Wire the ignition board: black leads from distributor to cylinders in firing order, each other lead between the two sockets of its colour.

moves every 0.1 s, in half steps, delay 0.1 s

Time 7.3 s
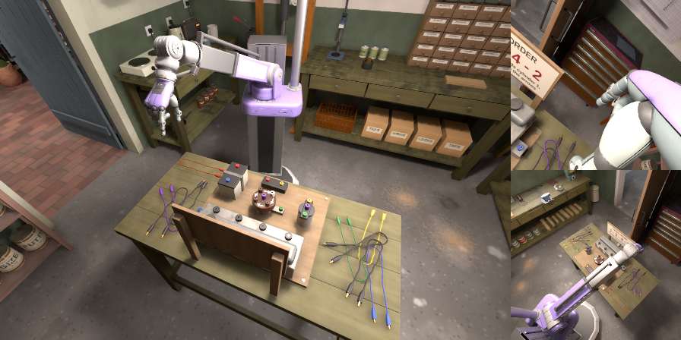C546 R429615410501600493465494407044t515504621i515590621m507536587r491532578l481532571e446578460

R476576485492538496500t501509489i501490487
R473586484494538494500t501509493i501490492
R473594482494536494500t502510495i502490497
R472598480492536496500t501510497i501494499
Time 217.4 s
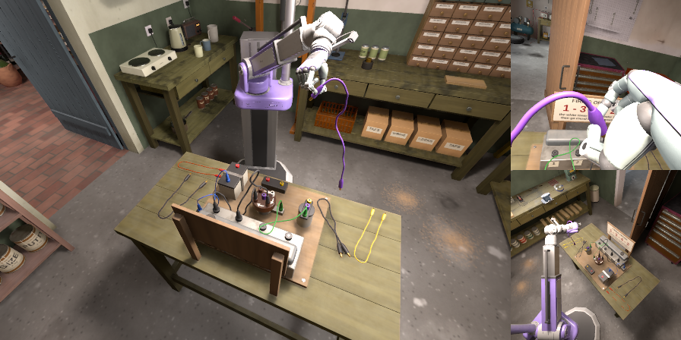C546 R548594413514586450425476438000t518535604i519560604m507532570r492529564l483531557e548572479

R575542447499506468500
R569552449499510468500
R562564454500514470500
R556574461500518470500
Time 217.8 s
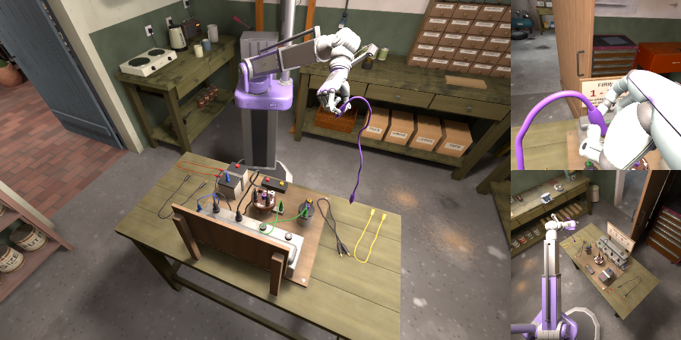C546 R565605402529581448418493443000t518535604i519560604m507532570r492529564l483531557e559577468

R540586469499522473500
R522596477497526475500
R504602488497530480500
R489604498495532487500
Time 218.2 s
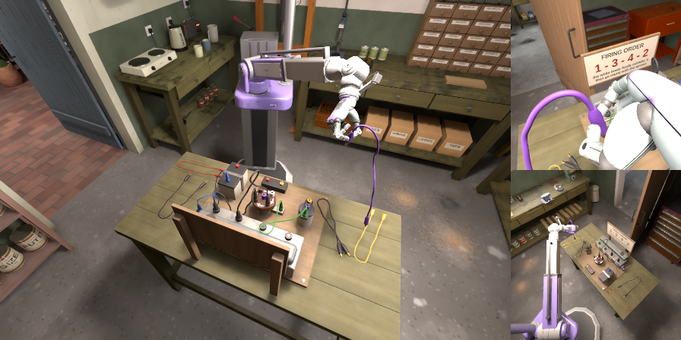C546 R573625395534574442409509458000t518535604i519560605m507532570r492529564l483531557e568593460

R474602510495530493500
R465596515495528498500
R459596517493528498500
R457596518494528500500
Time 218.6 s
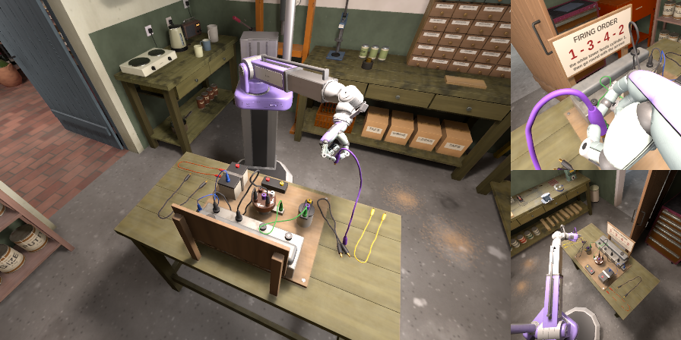C546 R567647396523569432403512479000t518535604i519560605m507532570r492529564l483531557e570613460

R457596516494528502500
R459598515492526503500
R461596514491524503500
R462592514491522503500
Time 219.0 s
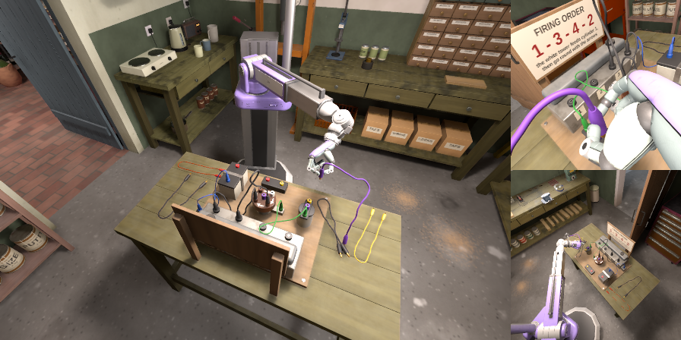C546 R558669398508565425401510498000t518535604i519560605m507532570r492529564l483531557e569634461

R472578504494516502500
R485560495
R495534493500502500500
R497510499
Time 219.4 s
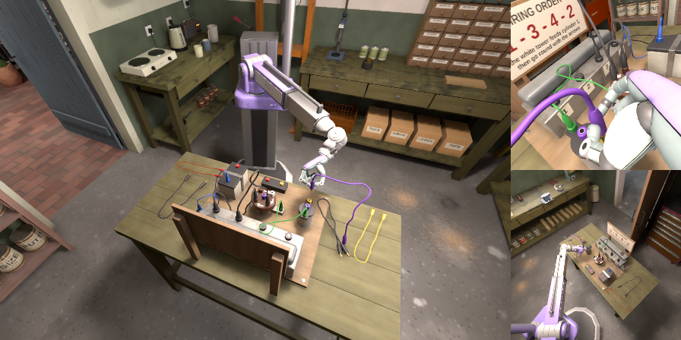C546 R553685398500562422401509507000t518535604i519560605m507532570r492529564l483531557e568651460

hold
hold
hold
hold
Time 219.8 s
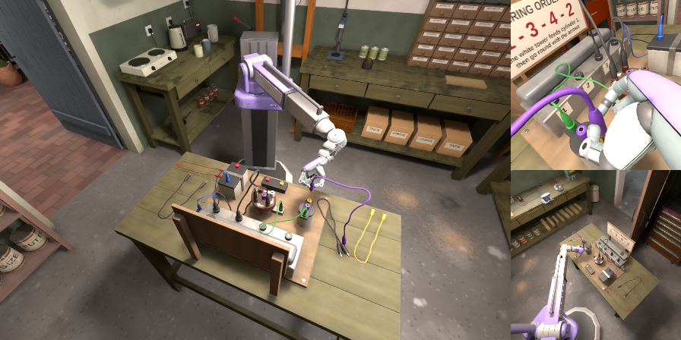C546 R553685398500562422401509507000t518535604i519560605m507532570r492529564l483531557e568652460

hold
hold
hold
hold
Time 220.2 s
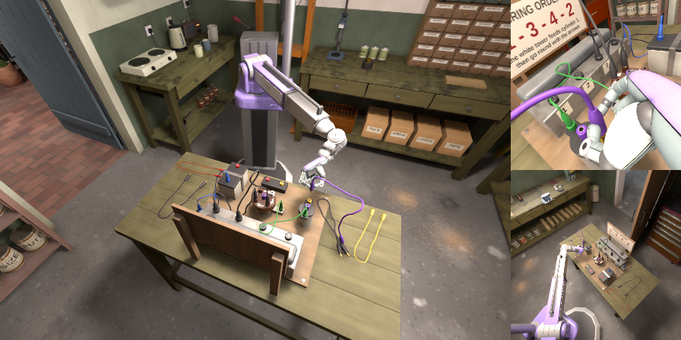C546 R553685398500562422401509507000t518535604i519560605m507532570r492529564l483531557e569652460

hold
hold
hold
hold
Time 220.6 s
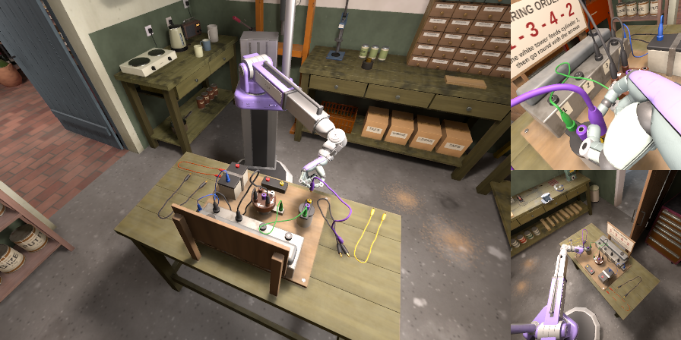C546 R553685398500562422401509507000t518535604i519560605m507532570r492529564l483531557e569652460

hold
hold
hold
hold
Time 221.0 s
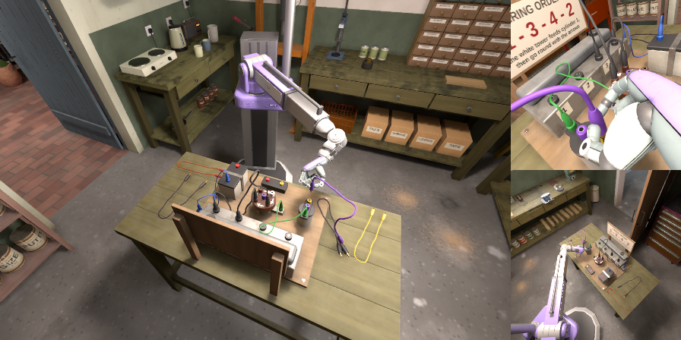C546 R553685398500562422401509507000t518535604i519560605m507532570r492529564l483531557e569652460

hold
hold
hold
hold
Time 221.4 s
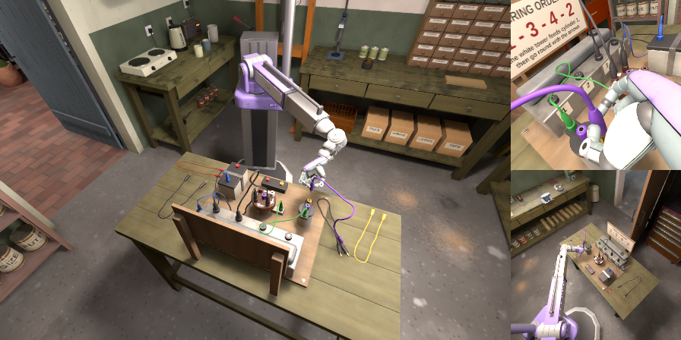C546 R553685398500562422401509507000t518535604i519560605m507532570r492529564l483531557e569652460

R497498499
R493500486499500503500
R487502471498500505500
R482506457498500507500
R479510452499500509500
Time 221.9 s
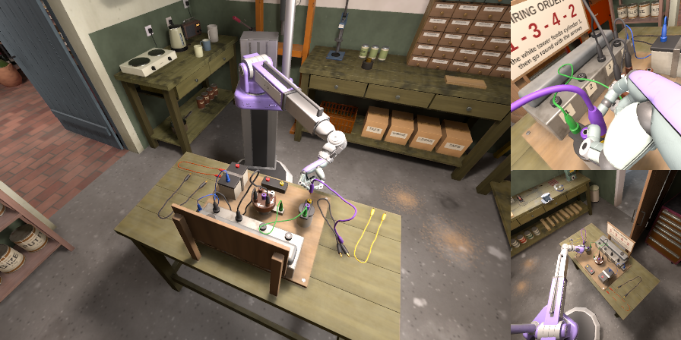C546 R552686395499562421400507507000t518535604i519560605m507532570r492529564l483531557e568653457

R481516460
R487522477499500504500
R495518491
R497512499
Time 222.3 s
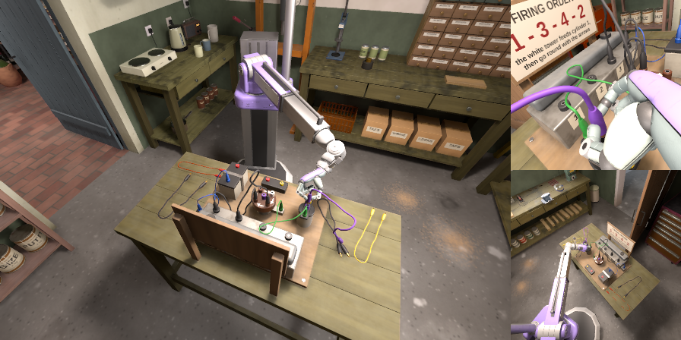C546 R548690386496562421400502507000t518535604i519560605m507532570r492529564l483531557e567658448

R499508503
R497508503
hold
hold
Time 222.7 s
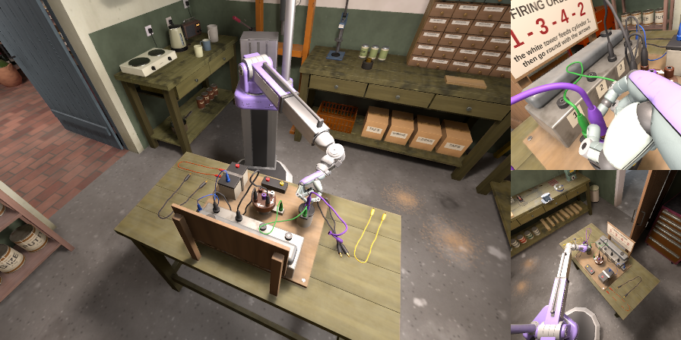C546 R548692386496561421400502507000t519535604i519560604m507532570r492529564l483531557e567660448

hold
hold
hold
hold
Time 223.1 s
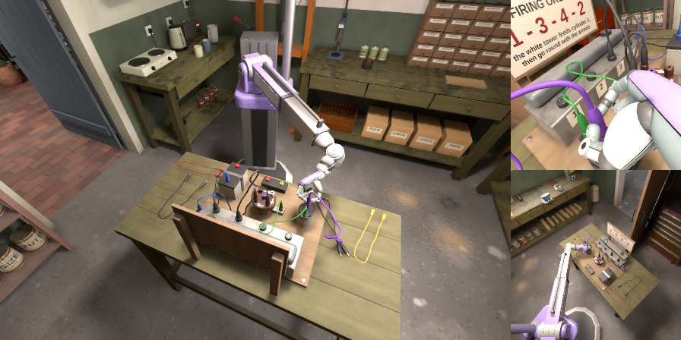C546 R548692386496561421400502507000t519535604i519560604m507532570r492529564l483531557e567660448

R499504503t500514491i503484489
R499508503
R498512501
R498514501t499515491
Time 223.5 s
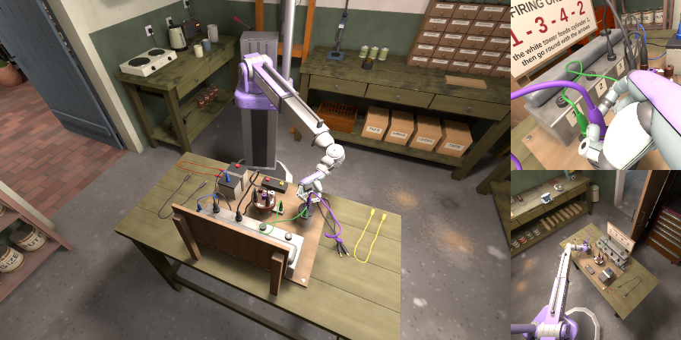C546 R548693386496561421400502507000t519535604i519560604m507532570r492529564l483531557e567661448

R498514501
R498518501
R498520501
R497520499
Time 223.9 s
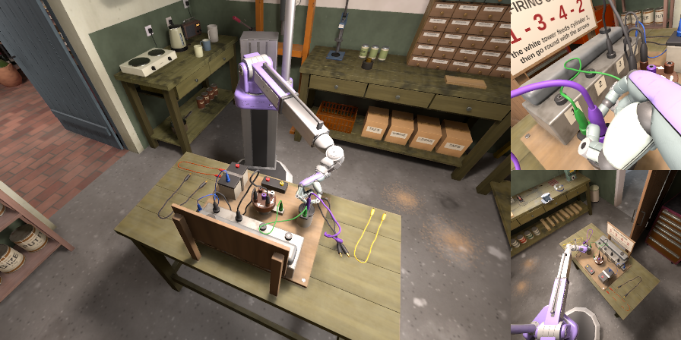C546 R548695386496561421400502507000t519535604i519559603m507532570r492529564l483531557e567663448

hold
Rt499515491
hold
hold
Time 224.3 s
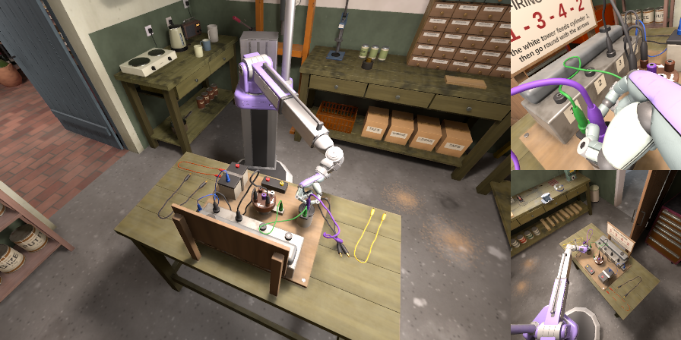C546 R548696386496561421400501506000t521535603i519559603m507532570r492529564l483531557e567664448

hold
R498504501
R498494501t499512494i502488493
R498494501t500504498i501496498r500500499
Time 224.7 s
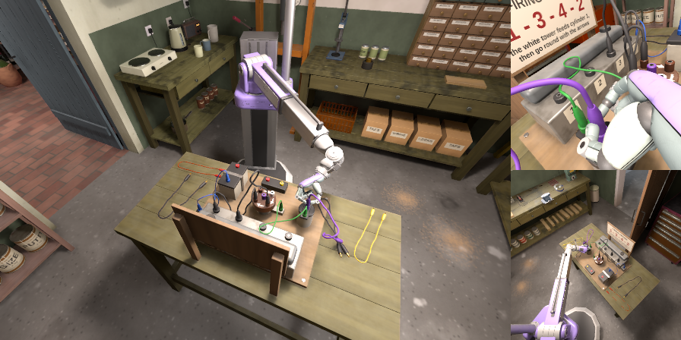C546 R548696386496562421400501506000t520535604i519559603m507532570r492529564l483531557e567664448

Rt501500499i499500499r500499500
Rt501499500i496500499r499500500
Rt501498500i499499499r500501500
Ri499500499r500501500
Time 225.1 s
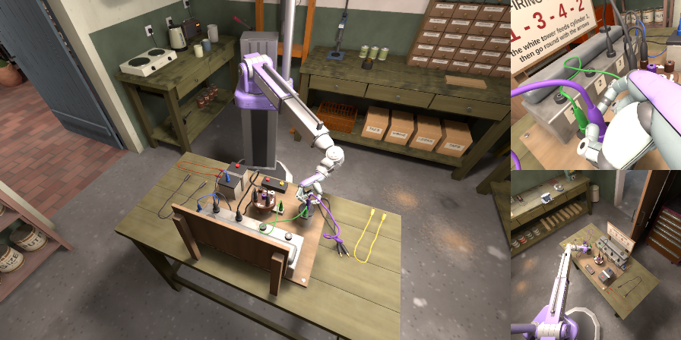C546 R548695386496562421400502507000t520534604i520562604m507532570r492528564l483531557e567663448

Rt500496501i499502500
Rt498493500i498506500m500501505r500500503l500500504
Ri498506501m500502509r499500503
Rt498497500i499504501m500502509r499501509l500500509
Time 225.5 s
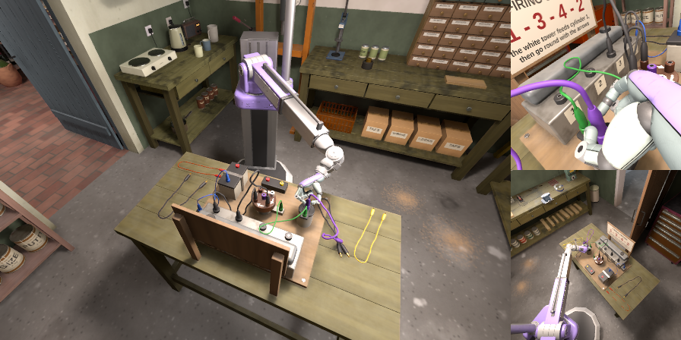C546 R548695386496561421400502507004t520529604i518564604m507533571r493529566l483531558e567663448

R499496504i500502501m500502510l500500505
R500488519t498497500i499504500r500501506l500500506
R498480537502500499500t498494501i499507500m499501505r500501503l500500504
R490472548510500498500m499501503r500501503
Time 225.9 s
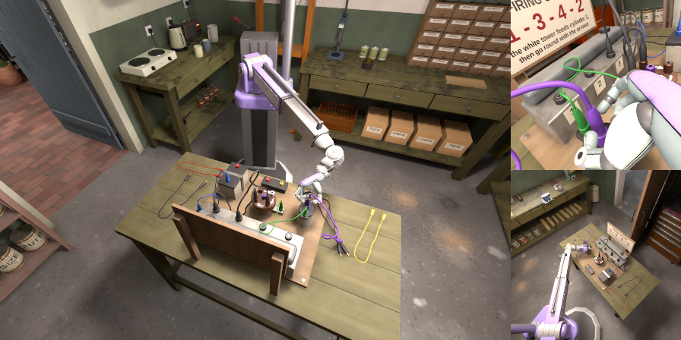C546 R548694387496561421400502507012t518526604i517570605m507535583r492530574l482531565e567662450

R480470550519500500500l500501502
R468474539527500499500m500501502l500501502
R459478528533500498500l500502502
R449482518533498498500l500501502
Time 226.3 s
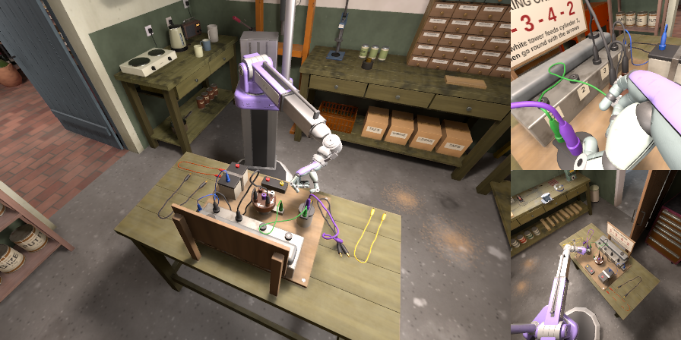C546 R545689397496571430400502507020t516520605i517575605m506536586r492531577l482531569e563653456

R442480515533498497500
R433480514533498497500
R425478510535498498500
R420476508535500498500
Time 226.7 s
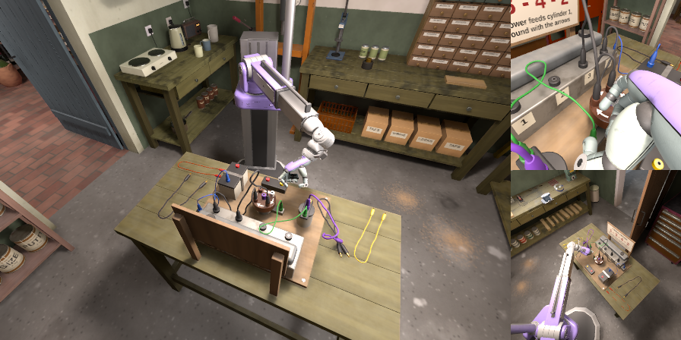C546 R533686401499587450400502506021t516520605i517576605m506536587r492531578l482532570e552643452

R415474505533500498500
R413474502533500498500
R415474501533500498500
R427476499532502499500
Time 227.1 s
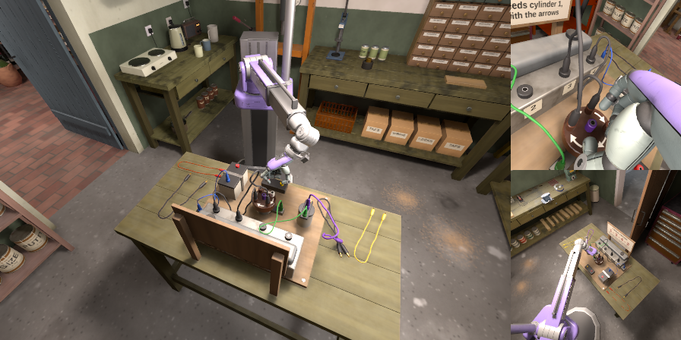C546 R515681403501597474400502505021t516520605i517576605m506536587r492531578l482532570e536634443

R442482500530502502500
R461488499524502502500
R478492499518502502500
R490494502
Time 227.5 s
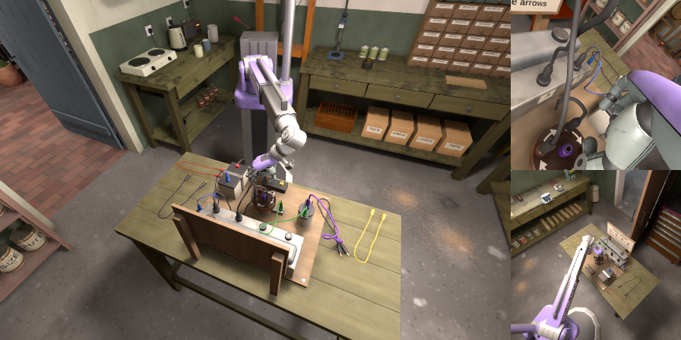C546 R503678403501600496400501507021t516520605i517576605m506536587r492531578l482532570e526629432

R495496504503500501500
hold
hold
R498498501
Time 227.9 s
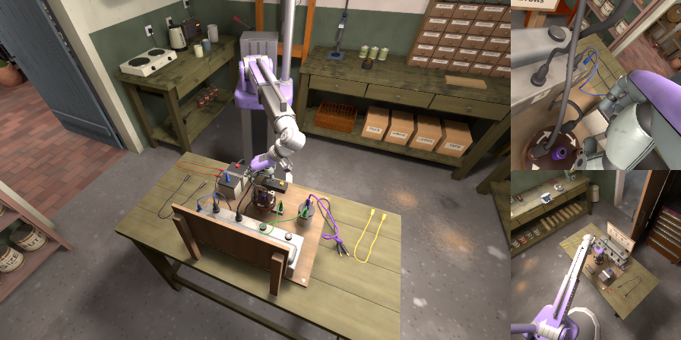C546 R501677403500600500400500507021t516520605i517576605m506536587r492531578l482532570e525629430

hold
hold
R496498501
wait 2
R499498503
hold
R506498504500496500500t500503499i500497500
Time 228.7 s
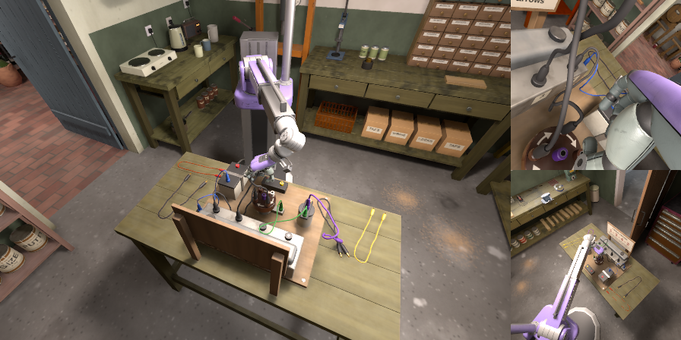C546 R501678403500600500400500507021t516520605i517576605m506536587r492531578l482532570e525629430

R519498506499490504500t501504499i501495500
R536500506499482509500t501504499
R552500509500474511500i500498500
R559502510500470513500t500504499i500496499m500500499r500500499l501500499
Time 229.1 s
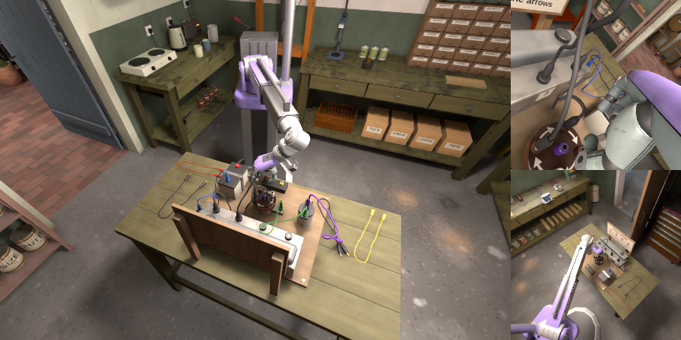C546 R506678404497600500400497500015t517524604i517572605m506536587r492531578l482532570e530630432

R563504509501468515500t500499500i500499500m500501500r499500500l500500501
R560504506499468515500t500501500m500501500
R558506507498468513500t500504498i501494498m500499498r500500498l501500499
R558508507498466513500t500501500i500499500m500499500r500500499l501501500
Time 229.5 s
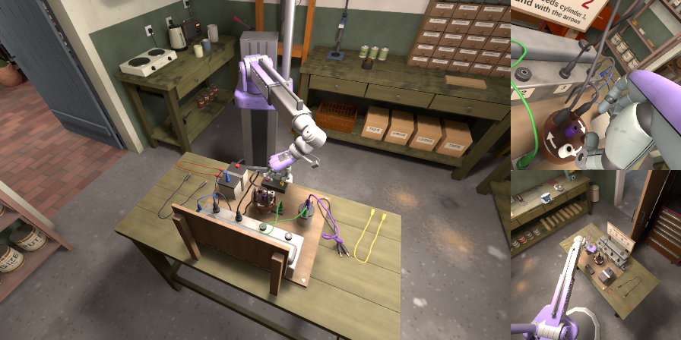C546 R519679405486599498404486477013t517525604i517570605m506537587r491531578l482532570e544634440

R557508505497466514500t500501500i500498500
R556510503497468514500t500498501i499502501m500501501r500500501
R556510503498468513500l500500501
R554510502499468515500
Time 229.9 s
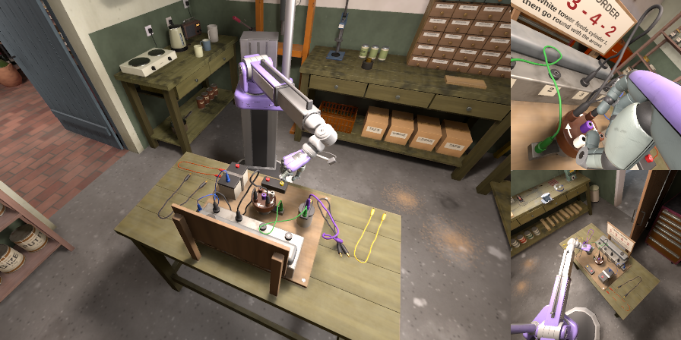C546 R531681405476597492415475454010t517527604i518567605m506536586r491531578l482532570e555639449

R551512501497468516500i500501500
R551512499497468514500
R550510497498468513500
R549512493499466515500
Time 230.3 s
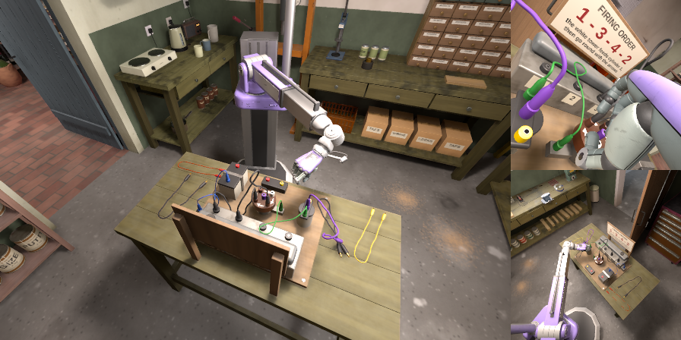C546 R543684404468593484432466435012t517526604i517569605m506537586r491531579l482532571e564645456

R545514490499466515500
R542514487498468513500
R541514485498468513500
R537516480500468513500
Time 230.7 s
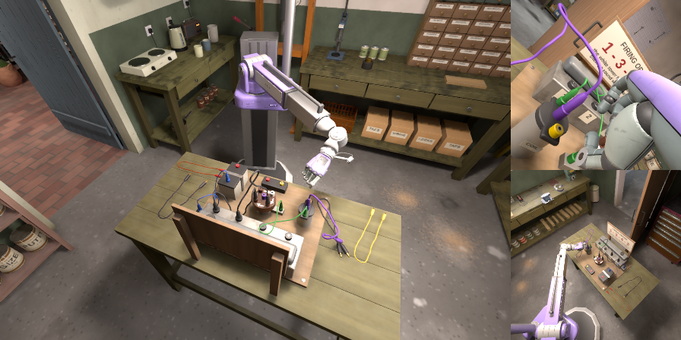C546 R553687402462589475455459421012t517526604i518569605m506537586r491531579l482532571e569651460

R535516474500468513500
R534518471498466513500
R531520469500466513500
R528520466501466515500
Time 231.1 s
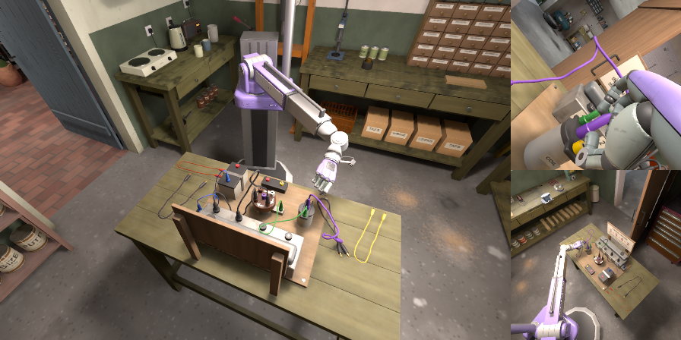C546 R562691396460585466480455413012t517526604i518569605m506537586r491531579l482532571e571657460

R525520463503468514500
R522524460504468511500
R521526458504466511500
R520526456505466513500
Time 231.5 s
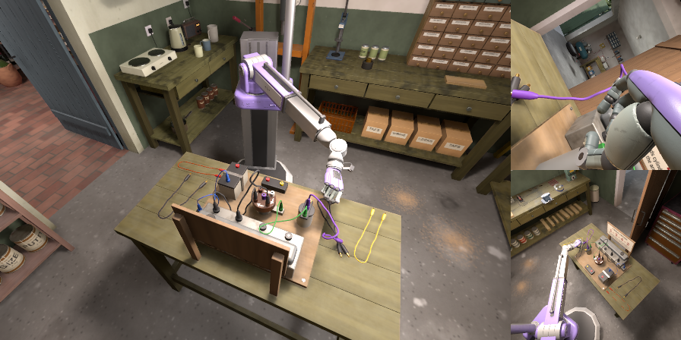C546 R568696387460582458506457410012t517526604i518569605m506537586r491531579l482532571e571662455

R518528455505466513500
R515532452504466511500
R515536452502468510500
R513538448500466511500
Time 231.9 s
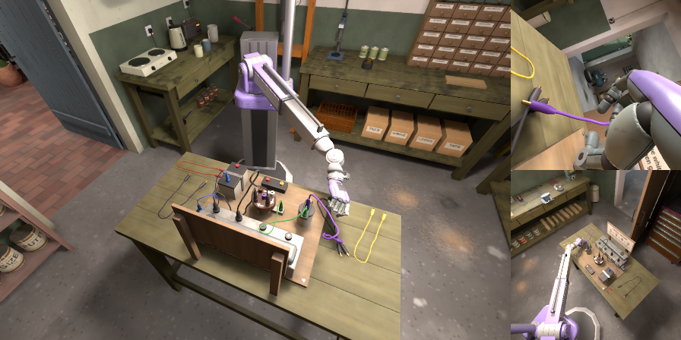C546 R573703377463579451533462414012t517526604i518569605m506537586r491531579l482532571e568667447

R511540447498466511500
R502542452496474508500
R491540463499488503500
R486530479
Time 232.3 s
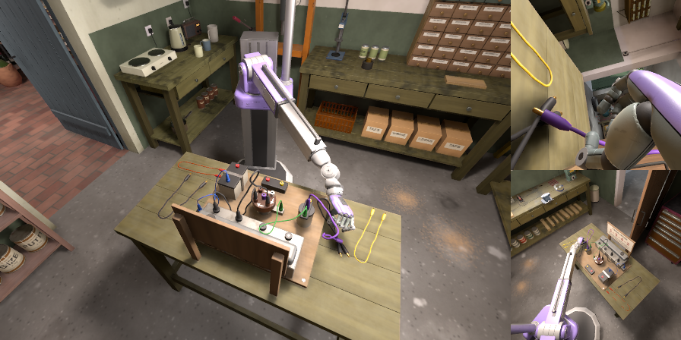C546 R576712365469576443555465424012t517526604i518569605m506537586r491531579l482532571e563676437

R491512493
hold
hold
hold
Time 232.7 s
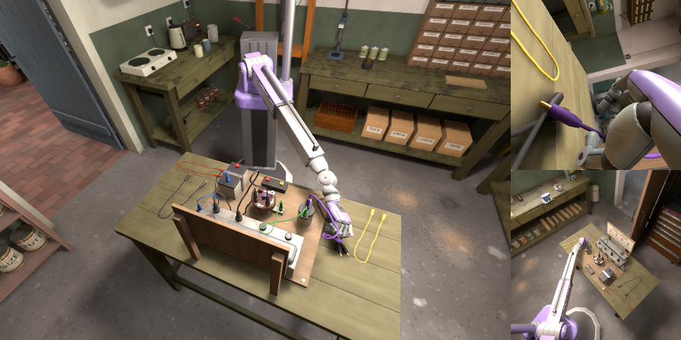C546 R574716362469576443556466425012t517526604i518569605m506537586r491531579l482532571e562679434

hold
hold
R499496503
hold
R499496503
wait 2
R510516503496502501500
R518536504494504502500
R516544496494504502500
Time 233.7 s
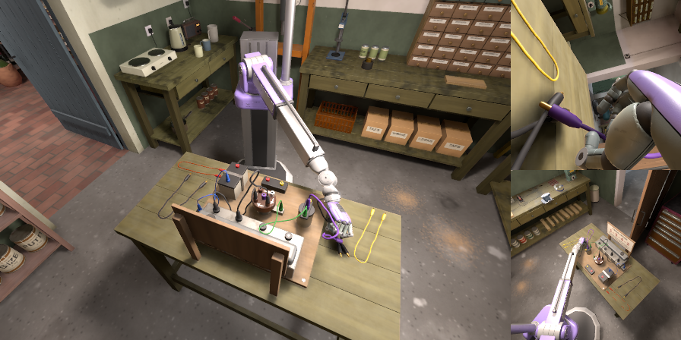C546 R575718362469575442556465425012t517526604i518569605m506537586r491531579l482532571e563681434

R505542492496504499500
R500524494
hold
hold
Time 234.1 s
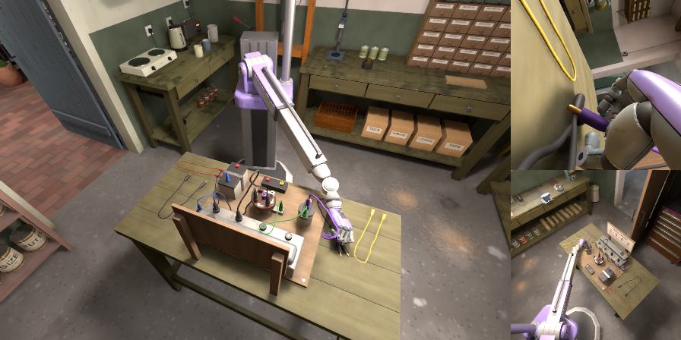C546 R577726361467573441554463424012t517526604i518569605m506537586r491531579l482532571e566690433

Rt500502500i500499500
Rt500505500i500496500
Rt500504499i500496499m500499499r500500498l501500499
Rt501500500i500499500m500500501r500500499l501500500
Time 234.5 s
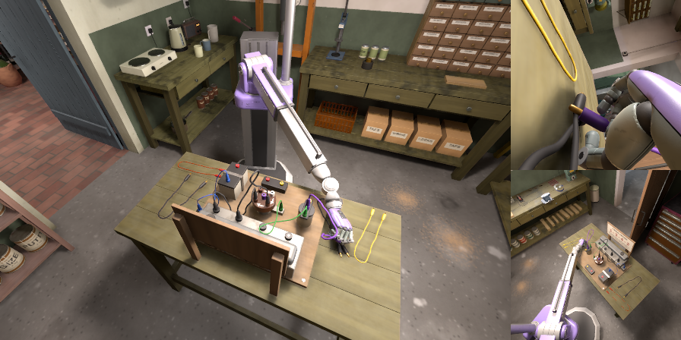C546 R577726361467573441554463424010t517528604i518568605m506537586r491531579l482532571e566690433

Rt500501500i500498500m500500501
Rt500503499i501494498m500500499r500500498l501500499
Rt500499500i500499500m499500500r499500500l500500501
Rt500501500i500499500m499500500r499500500
Rt500500501i500502501m500500501r500500501
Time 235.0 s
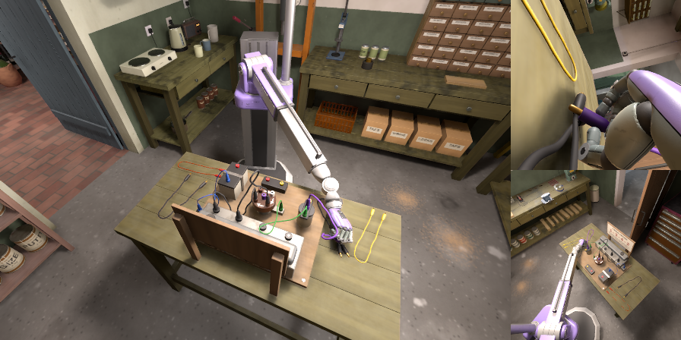C546 R577726361467573441554463424003t517531603i518563604m506536586r491531577l482532570e566690433

hold
hold
Rr500500499
hold
